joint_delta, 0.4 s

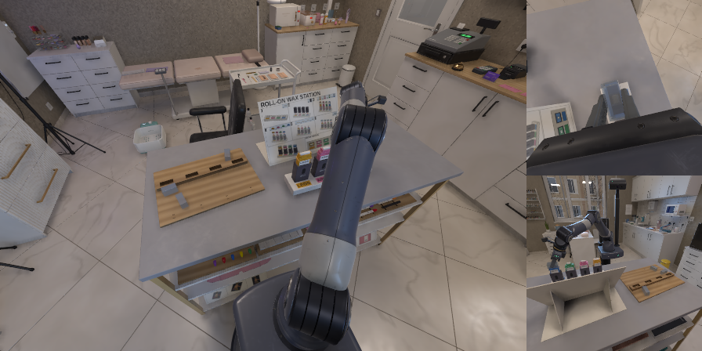R joints 37 58 39 -32 72 57, 527 -498 1071, -13 -54 -83, -99 0 15, 27. Torso joints 551. Base. Head -18 48. Camera 17 127 1575, 64 -21 -74, -32 -95 0

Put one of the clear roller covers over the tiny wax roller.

R522473548563434496473 B500500500
